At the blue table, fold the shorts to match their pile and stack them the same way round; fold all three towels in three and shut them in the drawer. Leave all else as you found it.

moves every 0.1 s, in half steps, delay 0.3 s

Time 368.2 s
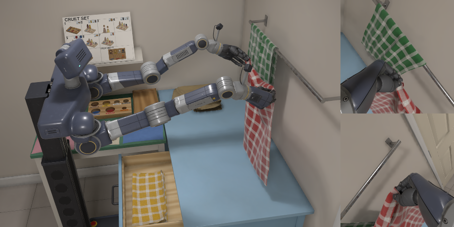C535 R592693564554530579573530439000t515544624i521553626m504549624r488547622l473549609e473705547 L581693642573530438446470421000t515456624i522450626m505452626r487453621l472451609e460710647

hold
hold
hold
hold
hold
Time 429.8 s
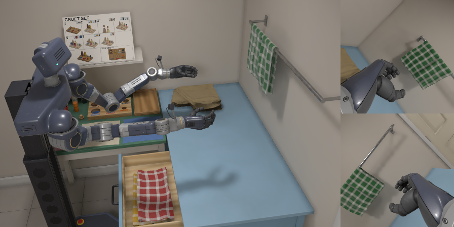C535 R533741604560500580580500440045t515517624i521577625m504577625r487577622l472579609e406759592 L519741702580500440440500420045t515483625i521423626m504423626r487423622l472421609e398773680

B551518500
B547517500
B543515500
B537513500
B531511501
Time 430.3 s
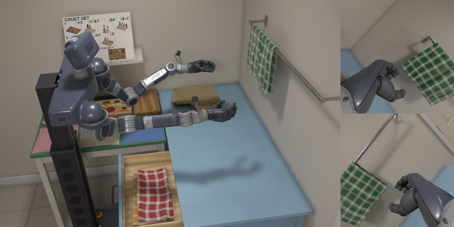C535 R563741620560500580580500440045t515517624i521577625m504577625r487577622l472579609e438759609 L550741717580500440440500420045t515483625i521423626m504423626r487423622l472421609e430773697

B523509500
B516506500
B508503500
hold
hold
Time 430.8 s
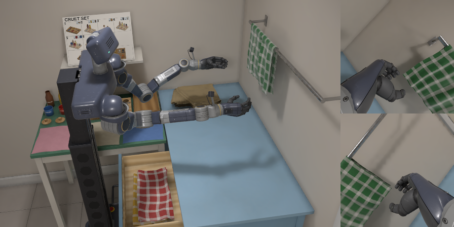C535 R579741628560500580580500440045t515517624i521577625m504577625r487577622l472579609e451759616 L565741726580500440440500420045t515483625i521423626m504423626r487423622l472421609e443773703

hold
hold
hold
hold
hold
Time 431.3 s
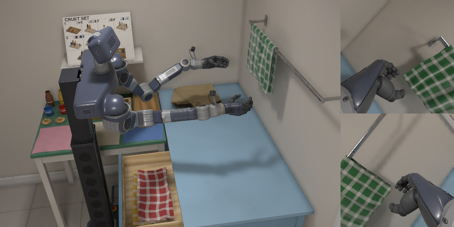C535 R580741629560500580580500440045t515517624i521577625m504577625r487577622l472579609e453759617 L566740726580500440440500420045t515483625i521423626m504423626r487423622l472421609e445773704

hold
hold
R520498503 L521498497
R543498509 L543498497m500499500r500499500l500499500
R551500510 L554498494
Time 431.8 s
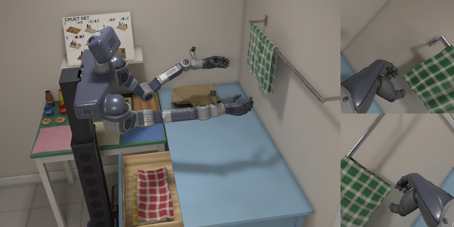C535 R580741629560500580580500440045t515517624i521577625m504577625r487577622l472579609e453759617 L567741726580500440440500420045t515483625i521423626m504423626r487423622l472421609e445773704

R549500510 L554500494
R547498509 L549496496
R545496509 L547496497
R545496509 L547498497
R545498509 L547498495
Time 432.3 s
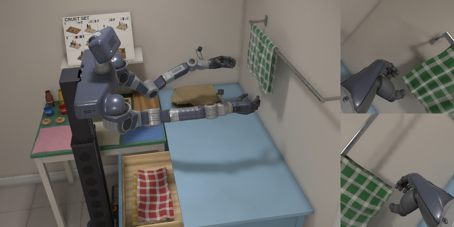C535 R591741632560500580580500440045t515517624i521577625m504577625r487577622l472579609e462756614 L578741726579500439439500421046t515484625i521423626m504423626r487422622l472420609e454767704

R537500512 L540496492
R526500512 L530496487
R514496512 L520498487
R508496513 L512498486
R501498516 L507496483
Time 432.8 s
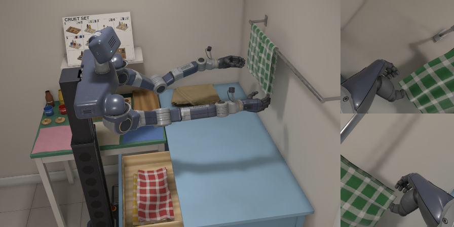C535 R605741636560500580580500440045t515517624i521577625m504577625r487577622l472579609e476752607 L592741725580500439439500420046t515484625i521423626m504422626r487422622l472420609e467757701

R495498517 L501496478
R493496517 L500496476
R493496517 L500496476
R491498521 L498496473
R486498522 L496498471e496508499
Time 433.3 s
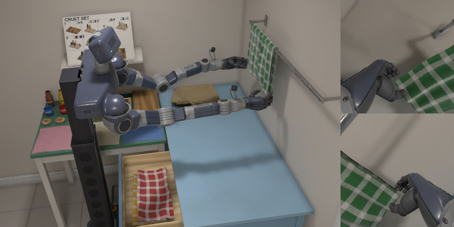C535 R607741640560500580580500440045t515517624i521577625m504577625r487577622l472579609e478750606 L596741721580500440440500420046t515484625i521423626m504422626r487422622l472420609e469756699

R483498520 L492498472e492510501
R480498513 L488496476e490512500
R485496506 Le494506499
L493496493
R496498497 L497496495
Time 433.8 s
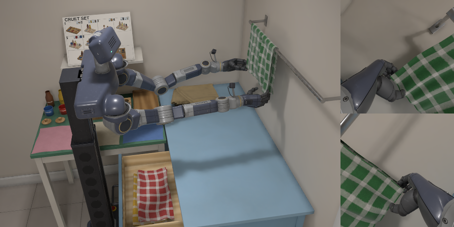C535 R605741646560500580580500440045t515517624i521577625m504577625r487577622l472579609e476749609 L596741715580500440440500420046t515484625i521423626m504422626r487422622l472420609e467759699

hold
hold
hold
R496496497
hold
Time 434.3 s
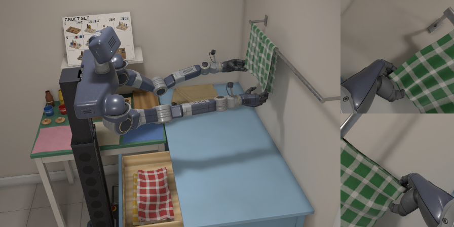C535 R603741648560500580580500440045t515517624i521577625m504577625r487577622l472579609e474749610 L595741713580500440440500420046t515484625i521423626m504422626r487422622l472420609e466760699

Rt500505500i500496500m500496500r500496500l500495500 Lt500494500i500505500m500505500r500505500l500504500
R499498496i500495500m500495500r500495500l500494500 L498498498i500506500m500506500l500505500
R501498494t500505500i500495500m500495500r500495500l500494500 L498498500t500494500i500506500m500506500r500506500l500505500
R501498494t500504500i500495500m500495500r500495500l500495500 L498496500t500494500i500506500m500506500r500506500l500505500
R501498494t500503500i500495500m500495500r500495500l500495500 L498496502t500494500i500506500m500506500r500506500l500505500
R501496494t500503500i500495500m500495500r500495500l500495500 L498496502t500494500i500506500m500506500r500506500l500505500
R501496492t500504500i500495500m500495500r500495500l500495500 L500496500t500494500i500506500m500506500r500506500l500505500
